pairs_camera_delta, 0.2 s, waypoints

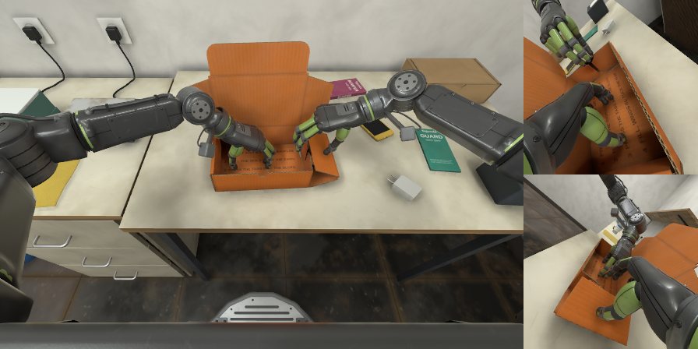R 127 -67 581, -35 55 76, -93 -16 -32, 66, tips 15 4 124, 24 85 125, 6 85 125, -10 40 66, -21 39 60. L -28 -28 632, 1 57 82, -99 11 -7, 72, tips 15 -2 124, 24 -91 125, 6 -86 124, -10 -41 64, -21 -39 58. Base. Head 0 55. Camera 518, 0 -57 -82

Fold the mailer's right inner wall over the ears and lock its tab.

R: position x=-2 y=+1 z=+1 rotation rx=-0.1 ry=-0.4 rz=+0.0 grip=-17 thumb thumb_x=+0 thumb_y=+9 thumb_z=+0 index index_x=+0 index_y=+0 index_z=+0 middle middle_x=+0 middle_y=+0 middle_z=+0 ring ring_x=+0 ring_y=+0 ring_z=+0 little little_x=+0 little_y=+0 little_z=+0 | L: position x=-4 y=+13 z=+15 rotation rx=-0.5 ry=-0.5 rz=+0.5 grip=-3 thumb thumb_x=-1 thumb_y=-3 thumb_z=+1 index index_x=-1 index_y=+1 index_z=+1 middle middle_x=+0 middle_y=-3 middle_z=+1 little little_x=+0 little_y=+0 little_z=+0 | base forward=+0 left=+0 turn_left=+0.0 | head pan=-0.1 tilt=-0.2
